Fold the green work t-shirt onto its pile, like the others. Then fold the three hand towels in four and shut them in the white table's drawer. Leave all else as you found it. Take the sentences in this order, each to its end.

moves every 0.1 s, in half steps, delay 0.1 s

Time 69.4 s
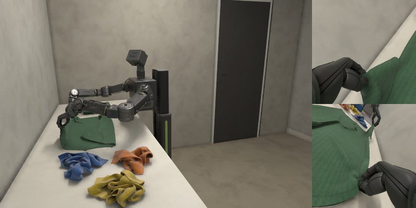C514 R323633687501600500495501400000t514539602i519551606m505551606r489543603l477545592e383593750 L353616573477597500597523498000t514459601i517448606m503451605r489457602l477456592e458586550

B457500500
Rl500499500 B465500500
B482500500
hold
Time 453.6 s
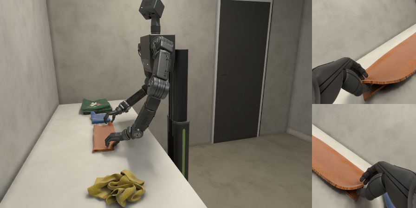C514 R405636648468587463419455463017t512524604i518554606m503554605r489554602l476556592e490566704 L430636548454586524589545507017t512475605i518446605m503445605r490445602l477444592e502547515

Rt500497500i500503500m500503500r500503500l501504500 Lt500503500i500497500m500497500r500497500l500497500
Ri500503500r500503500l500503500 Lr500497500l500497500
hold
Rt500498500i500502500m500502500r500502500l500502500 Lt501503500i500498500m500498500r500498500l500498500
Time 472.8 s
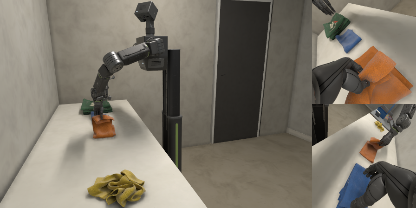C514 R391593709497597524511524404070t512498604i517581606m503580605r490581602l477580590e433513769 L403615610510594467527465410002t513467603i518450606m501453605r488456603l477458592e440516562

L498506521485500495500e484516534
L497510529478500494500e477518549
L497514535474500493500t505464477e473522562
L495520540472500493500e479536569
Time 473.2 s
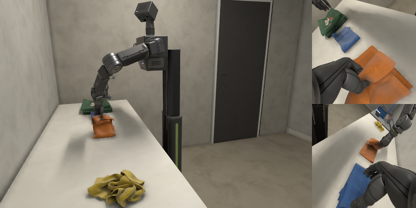C514 R392593709497597524511524404070t512498604i517581606m503580605r490581602l477580590e433513769 L402616612512591459525458413002t513467603i518451606m501453605r488456603l477458592e437518566

L493524540470500492500i498525488e484546576
L495532540470500492500e491554581
L495536538470500492500m503512495e495558589
L496538533470500494500r501504499e501558591
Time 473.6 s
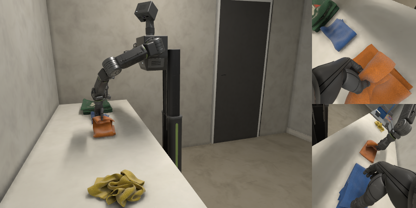C514 R391593709497597524511524404070t512498604i517581606m503580605r490581602l477580590e433513769 L401620618517582445523443421003t513468603i518451606m501453605r488456603l477458592e434525578

L495540527472500493500e508558594
L498538519474500493500t505462476l500501500e513552589
L501534514478500494500i498525488m502512494e514544583
L502528508483500497500e513534569
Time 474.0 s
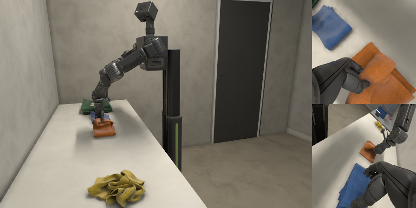C514 R391593709497597524511524404070t512498604i517581606m503580605r490581602l477580590e433514769 L400625623520572434521431431002t514468604i518452606m502454605r489457603l477458592e435534593

L501520506487500498500e515526556
L502512502t506461475i499526487m504512494r501504499l500501500
L504506501496502499500
hold
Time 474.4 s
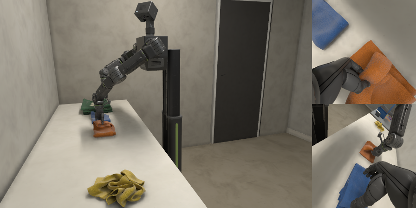C514 R391593709497597524511524404070t512498604i517581606m503580605r490581602l477580590e433513769 L400630624522565427519424438002t513468604i517452606m502454605r489457603l477459592e438539603

Lm498513493
hold
hold
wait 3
Li498525487
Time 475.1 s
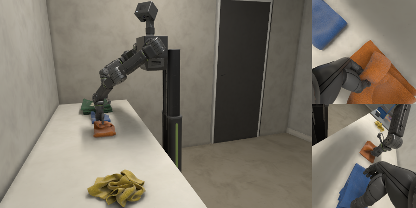C514 R392593709497597524511524404070t512498604i517581606m503580605r490581602l477580590e433514769 L400630624522564426518423439002t515468604i518452606m507454606r489457604l477459592e438540604

Lt503465480i498522489m497512494r501502498l500499500
Lt500480492i499513495m497507497r500499498l500497500
Lt498497499i499502498m497500499r500493500l500492500e504508499
Lt498499500i499502499m498499499r501496499l499493500
L502498500t497504500i499497499m498495499r501491499l499488500
L500496500500500502500t497500500i500501499m498499499r501498499l500496500e507508503
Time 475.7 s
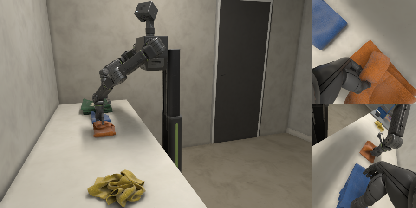C514 R392594709497597524511524404070t512498604i517581606m503580605r490581602l477580590e433514769 L400630624522564426518423439007t514471605i518450606m504451606r489452603l477453592e438540603

L500496502t498505499i500496498m498494499r500494499l500494500e507508505
L500496502t498501499i500499498m499498499r499500500l501499500e507510505
L501498504t499506499i500493499m499493499r500495500l500494500e508508509
L501496506i500495499m501498500r500498500l500497500e506508509
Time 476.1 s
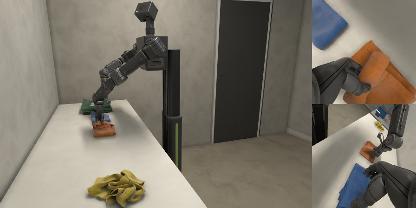C514 R391593709497597524511524404070t512498604i517581606m503580605r490581602l477580590e433514769 L400630625522564426518423438016t512475604i517447605m502446605r490447602l477446592e439542603

L498490513502500502500t501508500i500492501m501494501r500492500l500492500e503506507
L496484521507500503500t501502500i500498501m501498501r500496500l500496500e503504504
L494472530511500504500t501504500i500496501m500495500r500493500l500493500e499498494
L492458534513498506500t501501500i500500501m500498500r500498500l500497500
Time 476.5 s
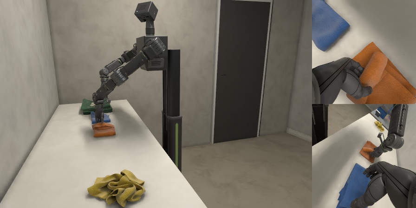C514 R391593709497597524511524404070t512498604i517581606m503580605r490581602l477580590e433514769 L399629627521565427519424438028t512481604i517440605m503441605r489441602l477440592e440543604

L495446527520496506500t501503500i500497500m500496500r500496500l500496500
L500436512524494508500t500501500i500499500m500499500r500499500l500499500
L507430495528492509500t500503500i500497500m500497500r500497500l500497500
L513424485531492510500t500501500i500499500m500499500r500499500l500499500
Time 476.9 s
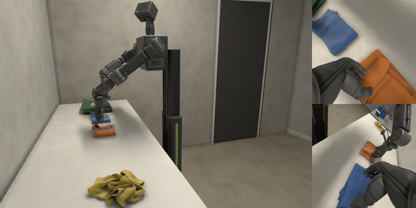C514 R391594709497597524511524403070t512498604i517581606m503580605r490581602l477580590e433514769 L398622632520573434522431431033t513483604i517438605m503438605r489437602l477436592e439541597

L519426480531490510500t500503500i500497500m500497500r500497500l500497500
L520430478531490510500t500501500i500499500m500499500r500499500l500499500
L520438476528490509500t500503500i500498500m500498500r500498500l500498499
L519446474524490510500t500501500
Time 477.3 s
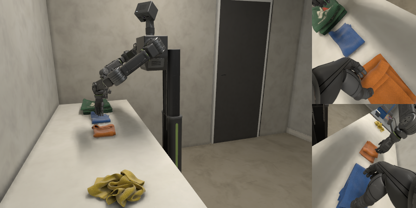C514 R392593708497597524511524404070t512498604i517581606m503580605r490581602l477580590e433513769 L400610630518584449530446421037t513485604i518435605m503435605r489435602l477433592e442538579

L521456472520490508500t500502500m500498500r500498500l500498500
L522460467516490507500i500499500r500499500
L524462465516490507500i500499500r500499500
L527464460514490508500t500501500
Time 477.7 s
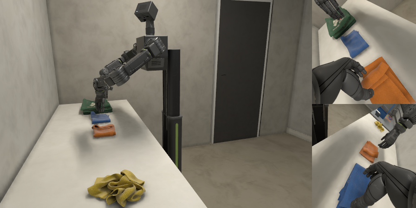C514 R392593709497597524511524403070t512498604i517581606m503580605r490581602l477580590e433513769 L402602626516591461537458417040t512487604i518434605m503434605r489433602l476431592e447536566

L528466456514490508500t500501500i500499500m500499500r500499500
L529468452513490506500e545480438
L531468447513490506500t500501500i500499500r500499500l500499500
L532470443514490508500i500499500
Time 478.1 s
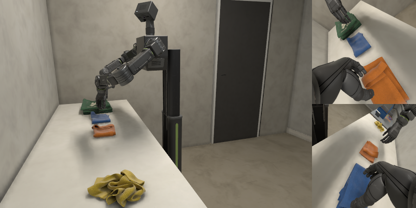C514 R392593709497597524511524403070t512498604i517581606m503580605r490581602l477580590e433513769 L406597621513594468543466416042t512488604i518433605m503433605r489433602l476431592e455534556

L533472441514490508500t500502500i500499500m500499500r500499500
L535474436514490508500t500501500
L536478432514490508500t500502500i500499500r500499500l501499500
L537480430514488508500t500501500i500499500r500499500
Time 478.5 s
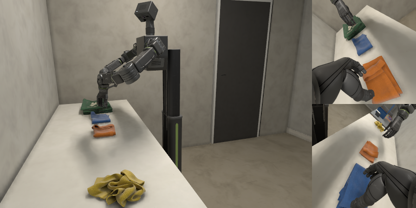C514 R392593709497597524511524403070t512498604i517581606m503580605r490581602l477580590e433513769 L411592612511597477549474416044t512489604i518432605m503432605r489432602l476430592e465531545

L539484427514490508500i500498500m500499500r500498500l500499500
L539486425514490508500i500499500r500499500
L537490428513492506500t500501500i500499500r500499500l500499500
L532492435511492504500
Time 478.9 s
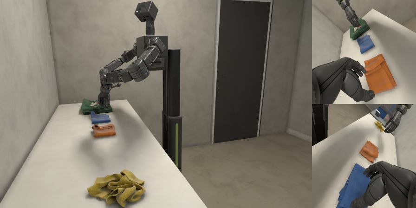C514 R392593709497597524511524404070t512498604i517581606m503580605r490581602l477580590e433513769 L417589599507599486555485418046t512490604i518431605m503431605r489430602l477429592e479526536

L526494446509492504500
L521498459
L515498475
L510500486502498502500
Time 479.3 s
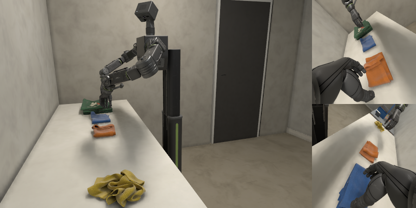C514 R392593708497597524511524404070t512498604i517581606m503580605r490581602l477580590e433513769 L421588589505600492559491420047t512491604i518431605m503431605r489430602l477428592e489521532

hold
hold
hold
R502498489t501499500m500501500
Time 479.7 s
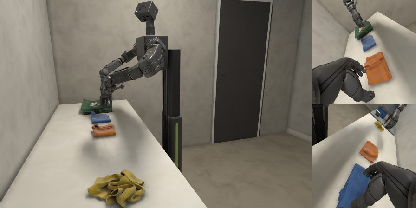C514 R392593708497597524511524404070t512498604i517581606m503580605r490581602l477580590e433514769 L422588588505600493560492420047t512491604i518431605m503431605r489430602l477428592e491520531

R500498478502498502500r500501500 L504498497500498500500
R498500458504496501500 L505498495500496500500
R497500443506496501500t500499500i500501500m500501500r500501500l499503499 L507498493502494502500
R498502427509494502500r500501500 L508498488502492502500
